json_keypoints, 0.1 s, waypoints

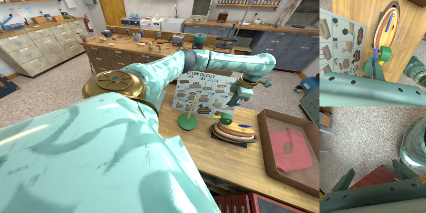R 16 -340 735, -37 -26 -89, 9 94 -31, 110. L 552 299 1073, -1 0 -100, -64 -77 0, 5. Base. Head 69 48. Camera 62 74 1482, 24 62 -75, 93 -36 0
{"right": {"points": [60.4, -309.0, 841.5, 9.8, -401.6, 755.0, 21.8, -278.8, 714.1]}, "left": {"points": [552.4, 298.4, 1193.0, 543.8, 289.0, 1073.1, 559.6, 308.1, 1073.0]}, "base": [0.0, 0.0, 0.000], "head": [1.207, 0.845]}

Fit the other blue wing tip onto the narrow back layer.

{"right": {"points": [59.6, -309.6, 841.5, 9.5, -401.9, 754.4, 21.8, -279.0, 713.9]}, "left": {"points": [572.9, 238.0, 1179.7, 565.8, 230.2, 1059.7, 578.0, 246.0, 1059.6]}, "base": [-0.3, -0.1, 0.000], "head": [1.196, 0.847]}
